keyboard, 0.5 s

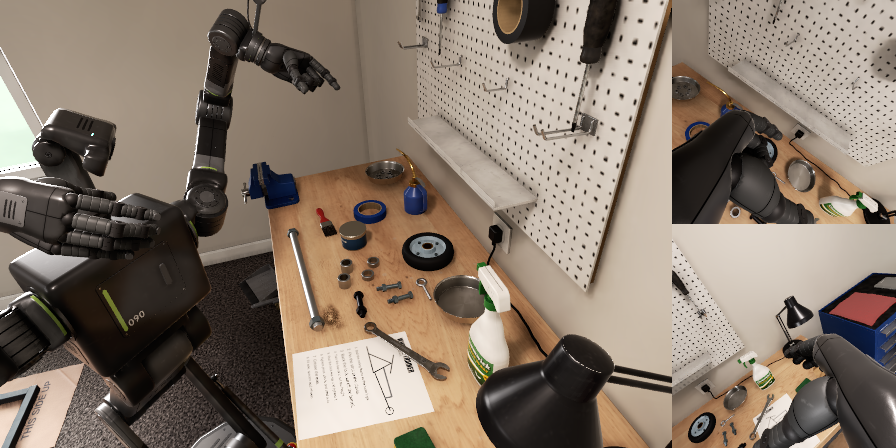R -305 258 466, 54 56 63, 76 -1 -65, 96, tips 15 -12 123, 21 106 124, 4 106 125, -13 107 122, -28 104 102. L -69 271 931, 55 55 -63, -59 -27 -76, 63, tips 15 6 124, 16 -99 125, 6 -44 74, -10 -40 66, -21 -39 60. Camera 821, -7 56 82, 99 13 0

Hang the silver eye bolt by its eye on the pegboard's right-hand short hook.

R> d1 w1 L> d51 f100 s19 i13 e11 j4 x34 thumb 0 -17 -17 index 1 21 -17
